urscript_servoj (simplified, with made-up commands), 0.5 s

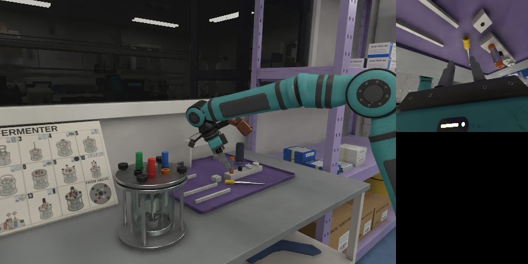R joints -16 18 87 -17 98 143, 738 124 895, -28 -38 -88, 81 -59 0, 35. Base. Camera 18 842 1212, 77 -61 -19, -62 -78 2
servoj([-0.2761, 0.3073, 1.5221, -0.2996, 1.7042, 2.4941])
rq_move(174)
set_base([0.000, 0.000, 0.0000])

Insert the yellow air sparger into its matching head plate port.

servoj([-0.2407, 0.3346, 1.5532, -0.3108, 1.6767, 2.5265])
set_base([0.000, 0.000, -0.0001])
